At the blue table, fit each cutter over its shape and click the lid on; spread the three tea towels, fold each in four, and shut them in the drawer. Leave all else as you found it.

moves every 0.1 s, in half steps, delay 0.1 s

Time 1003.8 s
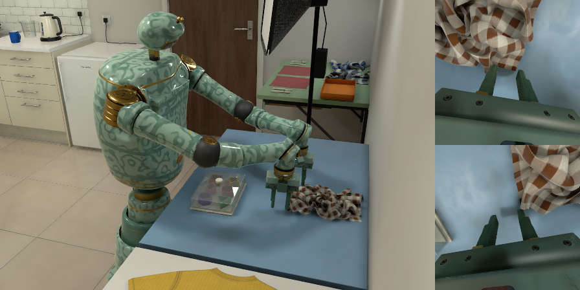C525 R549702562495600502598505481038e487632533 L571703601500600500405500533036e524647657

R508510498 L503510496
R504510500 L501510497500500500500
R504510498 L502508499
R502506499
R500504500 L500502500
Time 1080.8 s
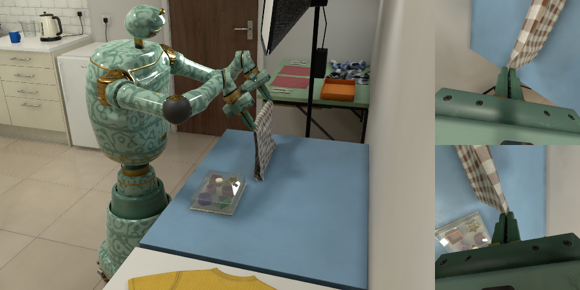C525 R531650618553583482578444473003e463610567 L557651697554583486420556522003e500643760

R462526513501500508500 L463528514503504507500e483512521
R462528513503500507500 L464528512503504507500
R463530510502500505500 L464530512503502507500
R464532512501500506500 L464532512501504506500
R466530513501500506500 L466532513501504506500
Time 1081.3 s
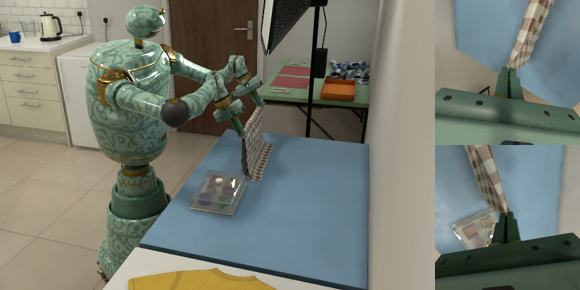C525 R520659622547587484582450471003e462612566 L545660700547587486417550526003e495646766

R466532513502500505500 L466532513502504505500
R465532511502500505500 L465532511502504505500
R465532509502500505500 L465532511502504505500
R465532511502500505500 L465532511502502505500
R465532511502500505500 L466534513502500505500e476514515
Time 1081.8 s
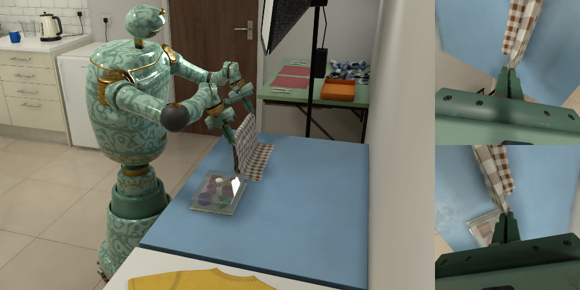C525 R511668625543589486584455470003e461616566 L536669704543589485416545530003e489648773

R465532511501500506500 L468534512501500506500e473516514
R467532510501500506500 L467532510501500506500
R468532512 L467532510502500504500
R466534513502500504500 L467534510502500504500
R465532511502500505500 L468534512502500505500
